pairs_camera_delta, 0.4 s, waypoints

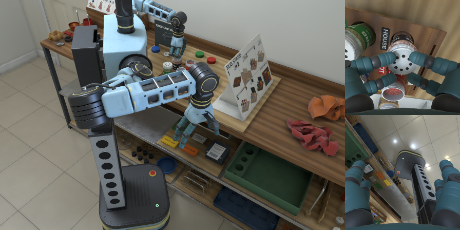R 78 63 902, -2 74 67, -88 30 -36, 112, tips 19 -66 131, 19 66 131, -19 66 131, -19 -66 131. L 28 -327 1585, -2 74 68, 38 -62 68, 16, tips 19 16 109, 19 -16 108, -19 -17 108, -19 16 109. Base. Camera 966, 2 -74 -67

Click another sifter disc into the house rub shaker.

R: position x=+0 y=+0 z=+0 thumb thumb_x=+0 thumb_y=+0 thumb_z=+0 index index_x=+0 index_y=+0 index_z=+0 middle middle_x=+0 middle_y=+0 middle_z=+0 ring ring_x=+0 ring_y=+0 ring_z=+0 | L: position x=-1 y=+11 z=+9 rotation rx=-0.7 ry=+0.0 rz=+0.0 grip=-1 thumb thumb_x=+0 thumb_y=-1 thumb_z=-1 index index_x=+0 index_y=-1 index_z=+1 middle middle_x=+0 middle_y=+1 middle_z=+0 ring ring_x=+0 ring_y=+0 ring_z=+0 | base forward=+0 left=+0 turn_left=+0.0
